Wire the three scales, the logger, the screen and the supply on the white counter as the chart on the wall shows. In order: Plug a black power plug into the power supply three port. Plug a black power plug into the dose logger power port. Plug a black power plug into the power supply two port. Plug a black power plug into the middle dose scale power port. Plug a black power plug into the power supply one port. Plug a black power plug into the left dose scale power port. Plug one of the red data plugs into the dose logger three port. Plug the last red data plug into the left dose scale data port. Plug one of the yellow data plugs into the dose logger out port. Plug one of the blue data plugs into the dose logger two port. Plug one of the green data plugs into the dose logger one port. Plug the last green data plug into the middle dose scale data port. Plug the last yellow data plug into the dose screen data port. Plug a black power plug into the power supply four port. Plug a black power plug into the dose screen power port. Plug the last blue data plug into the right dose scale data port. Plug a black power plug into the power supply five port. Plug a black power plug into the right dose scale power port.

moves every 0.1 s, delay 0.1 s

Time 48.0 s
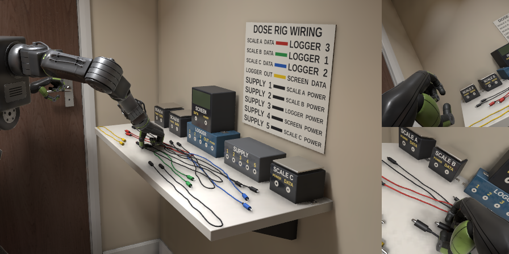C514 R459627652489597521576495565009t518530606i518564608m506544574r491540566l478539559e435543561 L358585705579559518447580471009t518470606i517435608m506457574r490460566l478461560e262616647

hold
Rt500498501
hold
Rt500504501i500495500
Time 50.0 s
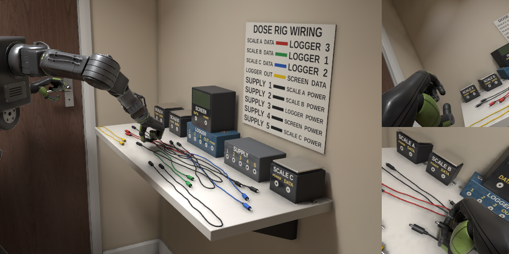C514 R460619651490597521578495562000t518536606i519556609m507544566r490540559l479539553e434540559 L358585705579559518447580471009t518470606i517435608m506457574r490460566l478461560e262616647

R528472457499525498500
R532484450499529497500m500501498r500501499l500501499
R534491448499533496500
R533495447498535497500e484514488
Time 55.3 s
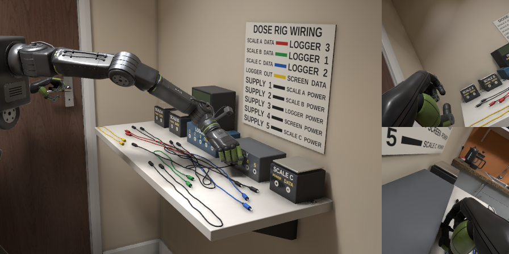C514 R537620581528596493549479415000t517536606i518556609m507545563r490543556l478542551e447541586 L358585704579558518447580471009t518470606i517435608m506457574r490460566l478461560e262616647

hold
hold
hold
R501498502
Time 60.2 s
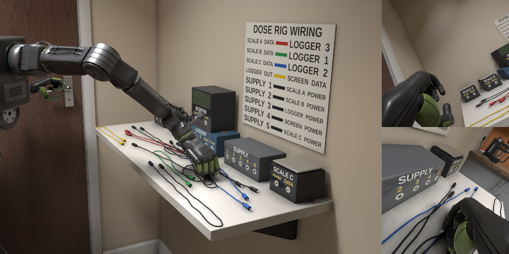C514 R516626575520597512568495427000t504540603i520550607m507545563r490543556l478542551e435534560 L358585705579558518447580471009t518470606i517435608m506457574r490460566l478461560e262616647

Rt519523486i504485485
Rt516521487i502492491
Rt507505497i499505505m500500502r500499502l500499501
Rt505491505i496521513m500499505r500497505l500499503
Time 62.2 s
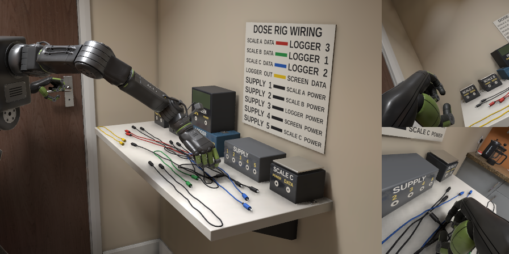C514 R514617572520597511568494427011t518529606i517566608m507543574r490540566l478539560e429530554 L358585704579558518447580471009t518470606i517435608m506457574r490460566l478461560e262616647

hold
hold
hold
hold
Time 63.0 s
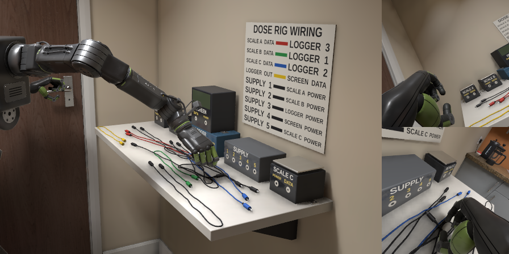C514 R513617572520597512568494427010t518529606i517565608m507543574r490540566l478539560e429530553 L358585704579558518447580471009t518470606i517435608m506457574r490460566l478461560e262616647

R510492501500511500500
R519488501500520500500
R519497502500519501500
R514507501499514501500
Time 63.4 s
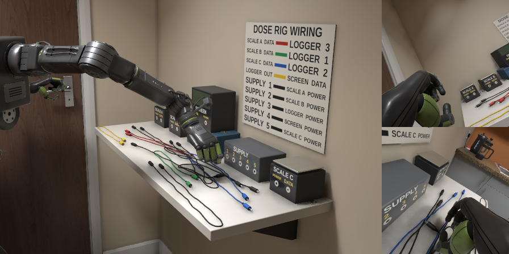C514 R519614572522597508553495415010t518529606i517565608m507543574r490540566l478539560e433531557 L358585704579558518447580471009t518470606i517435608m506457574r490460566l478461560e262616647

R507506500499508500500
hold
R498498500
hold
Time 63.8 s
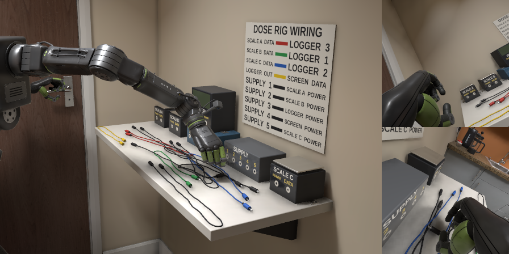C514 R522616572522597505544495410010t518529606i517565608m507543574r490540566l478539560e437534564 L358585704579559518447580471009t518470606i517435608m506457574r490460566l478461560e262616647

R499501501
R502509501500502500500
R504517501500504500500
R504520501500504499500
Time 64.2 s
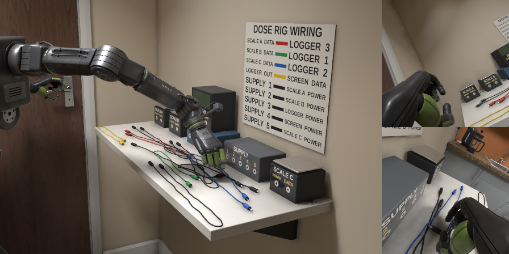C514 R522619572522597505542495410010t518529606i517565608m507543574r490540566l478539560e438535565 L358585704579558518447580471009t518470606i517435608m506457574r490460566l478461560e262616647

R502518501
R500513500
R498507500499501500500
R498502500
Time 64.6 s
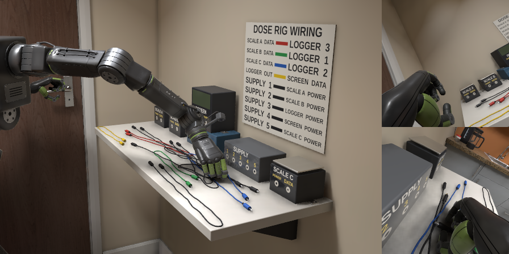C514 R524627572523597504540495408010t518529606i517565608m507543574r490540566l478539560e442537572 L358585705579559518447580471009t518470606i517435608m506457574r490460566l478461560e262616647

R498500500500500500500
R499500500
hold
Rt500503501i501494500
R499498500
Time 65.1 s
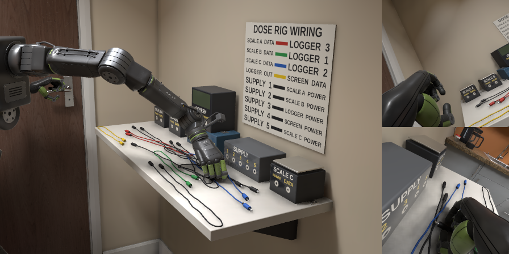C514 R524627572523597504539495408010t518529606i517565608m507543574r490540566l478539560e442538573 L358585705579558518447580471009t518470606i517435608m506457574r490460566l478461560e262616647

R499497500i501494500
Rt500503500i501494500
R498497501i500494500
Rt499503500i500494500
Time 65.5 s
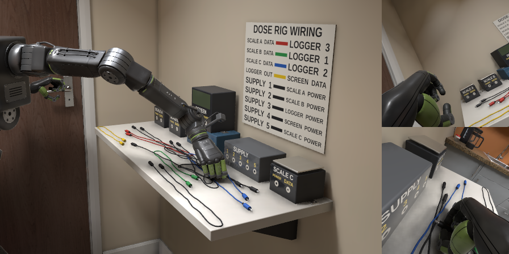C514 R524627572523597504539494408003t518532607i519558608m507543574r490540566l478539560e442538573 L358585704579559518447580471009t518470606i517435608m506457574r490460566l478461560e262616647

Rt500503497i501495496
R499499500t501514492i503487490m500500498r500500497l501500498
Rt503522485i505480483m500500497
Rt504524484i505479483m500500497l501500497
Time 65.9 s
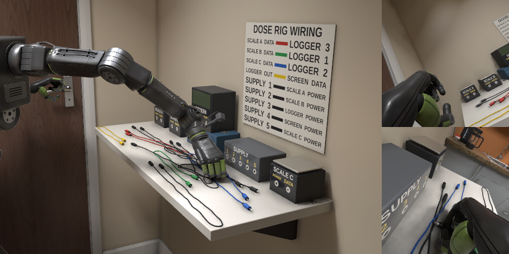C514 R523627572523597504540494408000t518534606i519555607m507543573r490540566l478539559e442537573 L358585704579558518447580471009t518470606i517435608m506457574r490460566l478461560e262616647

Rt503524484i505477482m500500497r500500497l501500497
Rt503524485m500500497
Rm500500497r500500497l500500498
Rm500500497r500500497l500500498
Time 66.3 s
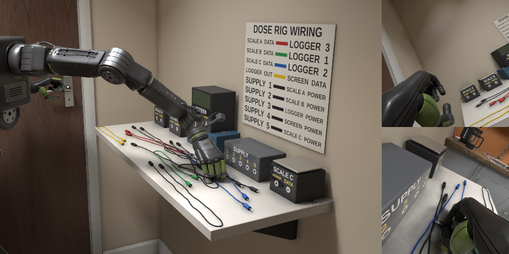C514 R524627572523597504540494408000t518535605i519555608m507543569r491540562l479540556e442537573 L358585704579559518447580471009t518470606i517435608m506457574r490460566l478461560e262616647

hold
Rm500500497r499501497l500501498
R499496500
R499486501
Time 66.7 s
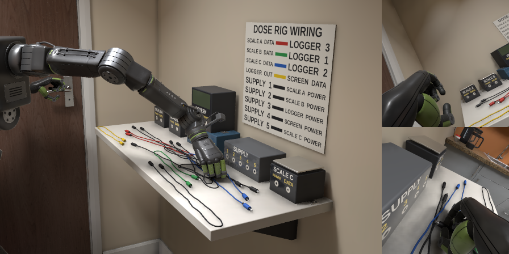C514 R523627572523597504540494408000t518535606i519555608m507543566r491540559l479540554e442537573 L358585704579559518447580471009t518470606i517435608m506457574r490460566l478461560e262616647

R497474501498499500500m500501498r500501499l500501498
R490467501493496498500
R485467502488493496500
R495485506490494496500m500501499r500501499
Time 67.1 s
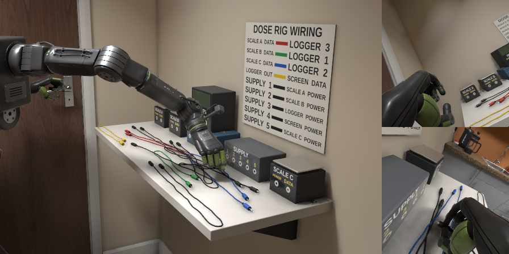C514 R522618572524597500542490410000t518535606i519555608m507544564r490541557l478541551e439535567 L358585704579559518447580471009t518470606i517435608m506457574r490460566l478461560e262616647

R507504509495497498500
R508509507498499499500
R503503503
hold
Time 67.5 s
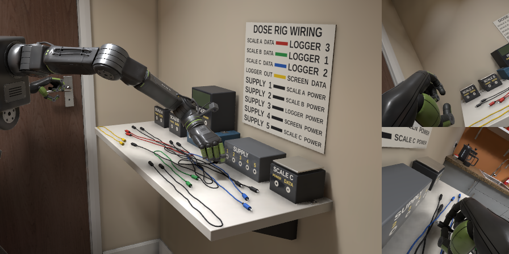C514 R523616574528596492546480414000t518535606i519555608m507545563r490542556l478541551e440534568 L358585704579559518447580471009t518470606i517435608m506457574r490460566l478461560e262616647

hold
hold
hold
hold
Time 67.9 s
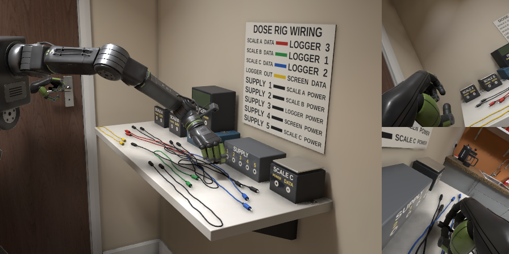C514 R523616574528596492546479414000t518535606i519555608m507545563r490542556l478541551e440534568 L358585704579558518447580471009t518470606i517435608m506457574r490460566l478461560e262616647

hold
hold
hold
hold
R507501504499500502500
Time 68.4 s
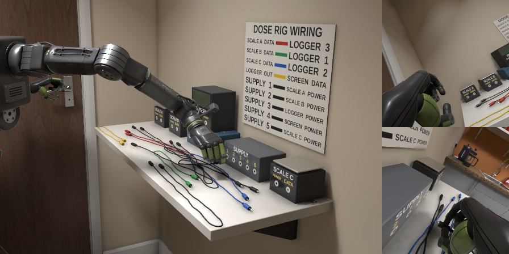C514 R523616574528596492546479414000t518535606i519555608m507545563r490542556l478541551e440534569 L358585704579558518447580471009t518470606i517435608m506457574r490460566l478461560e262616647

R515504508498500503500
R519505512498500503500
R519504511498500503500
R515504509
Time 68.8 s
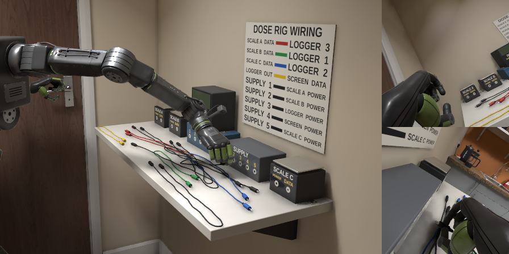C514 R529619577524597490547479414000t518535606i519555608m507545563r490542556l478541551e444537576 L358585704579559518447580471009t518470606i517435608m506457574r490460566l478461560e262616647

R511505507
R508503504
R506501503
R505499503
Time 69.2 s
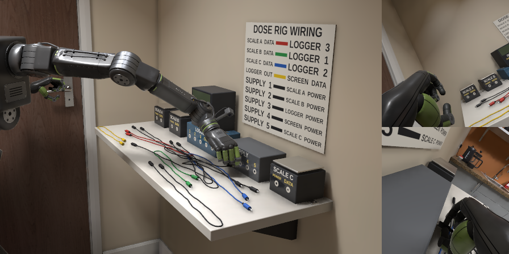C514 R535621580523597489547479414000t518535606i519555608m507545563r490542556l478541551e447541586 L358585705579559518447580471009t518470606i517435608m506457574r490460566l478461560e262616647

R504498504
R502498503
Ri506476480r500501499
hold
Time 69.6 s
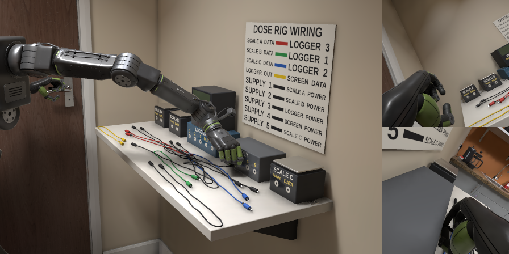C514 R536621581523597489547479414000t517536606i519555608m507545563r490542556l478541551e448543590 L358585704579558518447580471009t518470606i517435608m506457574r490460566l478461560e262616647

hold
hold
hold
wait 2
R502499503500504499500
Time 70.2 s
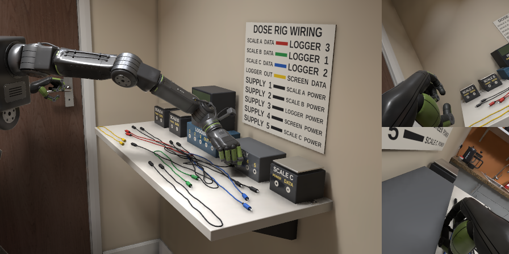C514 R536621581523597489547479414000t517536606i519555608m507545563r490543556l478541551e448543590 L358585704579558518447580471009t518470606i517435608m506457574r490460566l478461560e262616647

R504499504501507499500
R503498505501505499500
hold
hold
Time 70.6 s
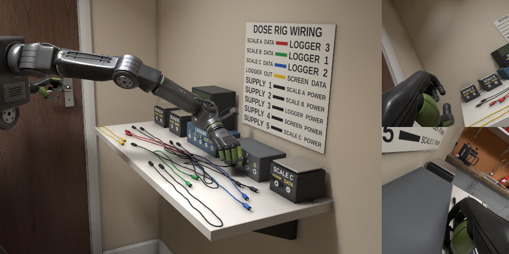C514 R537621581523596488541479411000t515536606i519555608m507545563r490543556l478541551e448545594 L358585704579558518447580471009t518470606i517435608m506457574r490460566l478461560e262616647

hold
Rt507523485i506476479
hold
R501500505500500500500
R501500508500501500500
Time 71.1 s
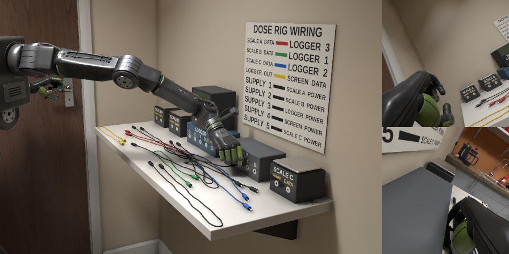C514 R537621581524596488540479411000t515536606i519555608m507545563r490543556l478541551e448545594 L358585704579558518447580471009t518470606i517435608m506457574r490460566l478461560e262616647

R502499509500502500500
R503499510501503499500
R503500510501503499500
R503500509t506523484i506476481
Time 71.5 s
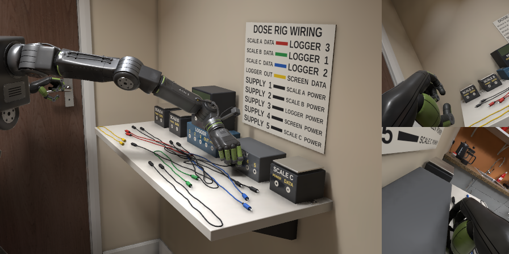C514 R537621582524596487536479409000t514536605i519555608m507545563r490543556l478541551e448546597 L358584704579558518447580471009t518470606i517435608m506457574r490460566l478461560e262616647

hold
hold
hold
R503500511501499500500
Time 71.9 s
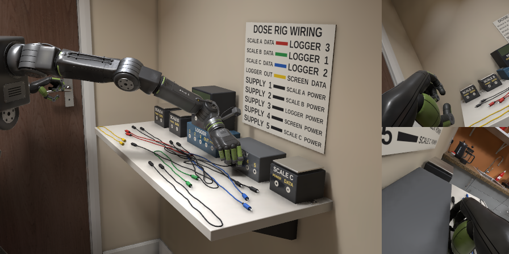C514 R537621582524596487535479409000t513536605i519555609m507545563r490543556l478541551e448547599 L358584704579558518447580471009t518470606i517435608m506457574r490460566l478461560e262616647

R505500513
R505500513501501500500
R504500512501502499500
hold
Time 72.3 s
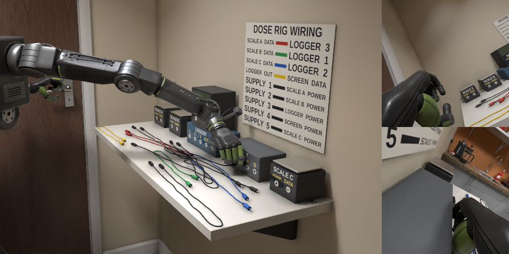C514 R538621583524596486533479408000t513537605i518556609m507545563r490543556l478541551e448549601 L358584704579558518447580471009t518470606i517435608m506457574r490460566l478461560e262616647

hold
hold
R500500507500496501500
R496501505500493502500
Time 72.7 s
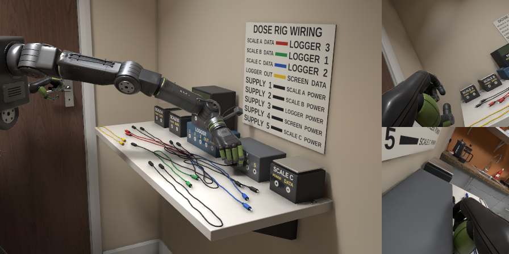C514 R538621583524596487533479408000t512537605i518556609m507545563r490543556l478541551e448551603 L358584704579558518447580471009t518470606i517435608m506457574r490460566l478461560e262616647

R496501505501494502500
R497501507501497501500
hold
hold
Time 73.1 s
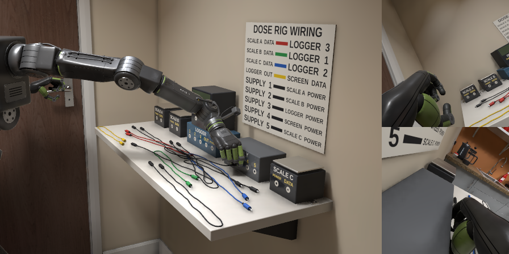C514 R538621583524596488538479410000t514537605i518556609m507545563r490543556l478541551e449546597 L358585704579558518447580471009t518470606i517435608m506457574r490460566l478461560e262616647

R498500505t505518489i505480486
R497499503t502506497i502492496
R497499502t500499500i500501500
Rt500497500i500503500
Rt499495500i499504500
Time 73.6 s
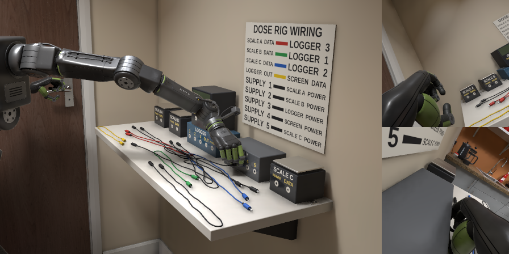C514 R538621583524596488539480410000t514536606i519557609m507545563r490543556l478541551e448545596 L358585705579558518447580471009t518470606i517435608m506457574r490460566l478461560e262616647

R496498501t501491501i498508498m500499505r500498504l500500503
R488490495t502495501i498508498m500498507r500499503l500499503
R478482489t503498501i499507498m499499508r500498507l501498506
R468480487500497501500i500501500m499500506r500499504l500499504
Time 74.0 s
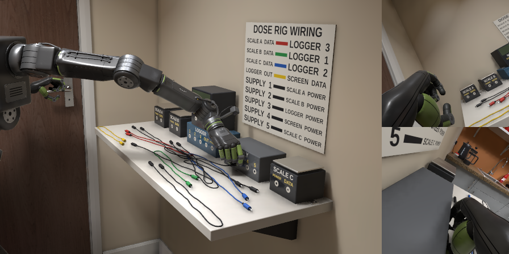C514 R536620583523597488539480410011t515528606i517565608m507544567r490541558l478541553e448543592 L358585705579559518447580471009t518470606i517435608m506457574r490460566l478461560e262616647

R462483489501494501500i500498500m500500505l500500503e478487441
R458485494501490501500t501501500m500500503r500500502l500500502e473491444
R453488508501484501500i500498500
R450490521501479502500r500500502
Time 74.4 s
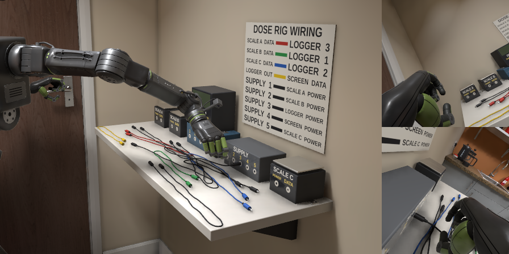C514 R521612578524597491547480414011t517529607i517566608m506543574r490540563l478540557e439537567 L358585704579558518447580471009t518470606i517435608m506457574r490460566l478461560e262617647

R450493530501474503500r500500502l500500501
R452495535502471503500
R455496539502468504500r500500502e477491478
R458497542502466504500l501500501
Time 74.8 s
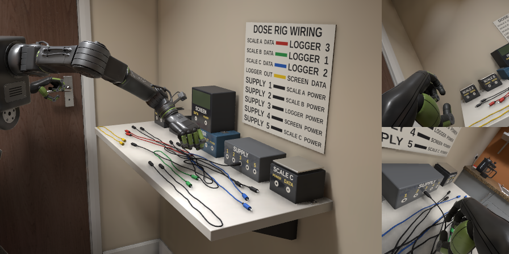C514 R500609589523597501575483436010t517530607i517565608m506544574r490540565l478540559e427530551 L358585704579558518447580471009t518470606i517435608m506457574r490460566l478461560e262616647

R460499545503465504500
R462499547503465504500l501499501
R464500549502465504500
R465500550502465503500
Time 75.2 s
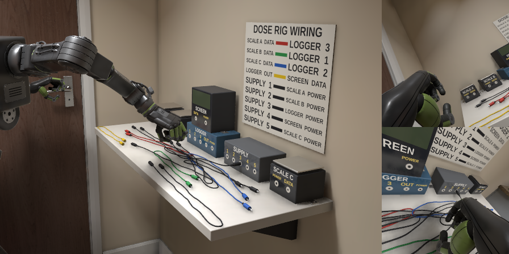C514 R483608608514598514597488481010t517530607i517565608m506544574r490540566l479539560e421527546 L358585704579558518447580471009t518470606i517435608m506457574r490460566l478461560e262616647

R464501549502465503500
R463502547502467503500
R461503546502470503500
R460505545502473503500
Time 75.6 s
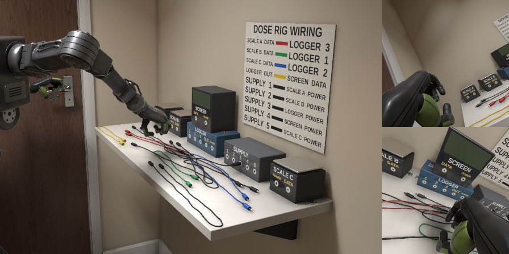C514 R466608629501598520595493532010t517530607i517565608m506544574r490540566l479539560e423524548 L358585704579558518447580471009t518470606i517435608m506457574r490460566l478461560e262616647

R460507543502476503500
R464510538502480502500
R475516526501487501500
R485517515500494501500
